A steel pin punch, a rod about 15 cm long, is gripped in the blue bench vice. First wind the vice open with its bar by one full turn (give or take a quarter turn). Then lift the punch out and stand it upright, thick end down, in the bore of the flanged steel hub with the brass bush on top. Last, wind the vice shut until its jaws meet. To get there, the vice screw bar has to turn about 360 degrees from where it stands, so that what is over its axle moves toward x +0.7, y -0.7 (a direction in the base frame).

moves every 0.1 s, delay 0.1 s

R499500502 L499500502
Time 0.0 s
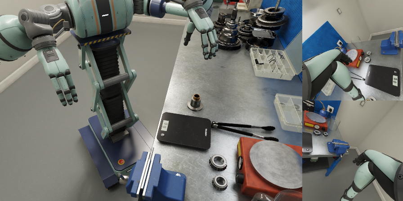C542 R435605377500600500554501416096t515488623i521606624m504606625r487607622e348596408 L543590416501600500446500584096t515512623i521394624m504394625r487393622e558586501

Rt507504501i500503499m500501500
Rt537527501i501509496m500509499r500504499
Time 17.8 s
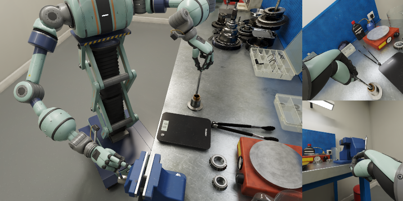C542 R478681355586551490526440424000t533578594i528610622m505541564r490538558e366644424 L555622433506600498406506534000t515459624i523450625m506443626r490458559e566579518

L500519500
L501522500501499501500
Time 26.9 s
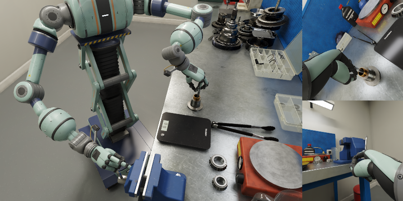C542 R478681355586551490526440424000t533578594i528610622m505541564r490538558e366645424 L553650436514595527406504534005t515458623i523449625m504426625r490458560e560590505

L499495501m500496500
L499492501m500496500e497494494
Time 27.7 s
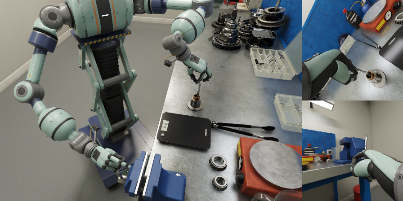C542 R478681355586551490526440424000t533578594i528610622m505541564r490538558e366645424 L553635435514595527406504534009t515458623i523449625m504419625r490458560e560574505

L499478502e494484495
L500488502
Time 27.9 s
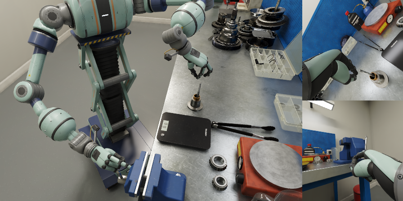C542 R477681355586551490526440424000t533578594i528610622m505541564r490538558e366644424 L552630436514595526406504534009t515458623i523449625m504419625r490458560e559569506

L500495501500500500500
hold
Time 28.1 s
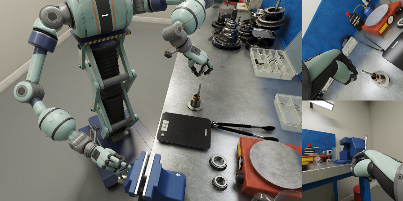C542 R478681355586551490526440424000t533578594i528610622m505541564r490538558e366645424 L553629436514595526406504534009t515458623i523449625m504419625r490458560e559568506

hold
hold
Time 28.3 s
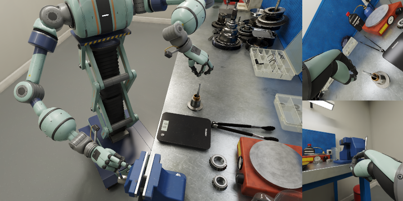C542 R478681355586551490526440424000t533578594i528610622m505541564r490538558e366645424 L553629435514595526406504534009t515458623i523449625m504419625r490458560e559568506

L499499502
R499502501 L499498503t500512501i501488501m502517500r500501505
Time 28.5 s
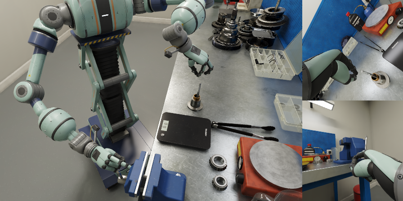C542 R477681355586551490526440424000t533578594i528610622m505541564r490538558e366645424 L553629435514595526406504534009t515458623i523449625m504419625r490458560e559568506

R498511496 L497494507t500516501i501485501m502513500e498498497
R496518488 L495490511t500518501i500483501m502507500r500501505e498491500
